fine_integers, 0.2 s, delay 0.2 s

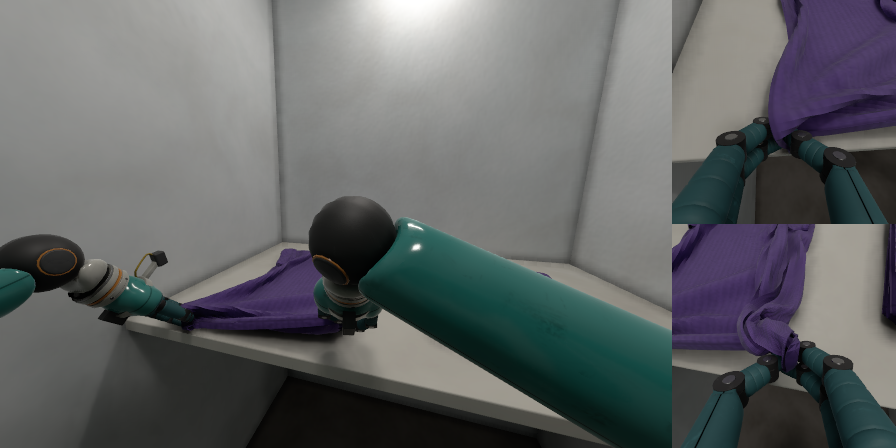R 539 18 73, 67 3 -74, 3 -100 -1, 0, tips 0 -3 145, 12 4 148, -12 2 146. L 591 353 26, 66 -20 -72, -28 -96 1, 0, tips 0 5 146, 12 -4 148, -12 -6 147. Base. Head 5 10. Camera 201 8 292, 98 9 -17, 9 -100 0
53922,1781,7314,-29098,-347,-11195,0,0,-297,14531,1151,442,14752,-1152,201,14646,59108,35294,2612,27835,-3992,11198,0,0,471,14635,1152,-406,14775,-1151,-613,14701,0,0,0,876,1747

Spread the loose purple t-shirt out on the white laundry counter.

53927,1774,7331,-29107,-336,-11195,2208,0,-2807,14522,1152,2548,14651,-1151,2400,14633,59099,35308,2627,27857,-3990,11196,0,0,-2893,12263,1152,2333,13102,-1151,2030,13168,-19,5,1,883,1733
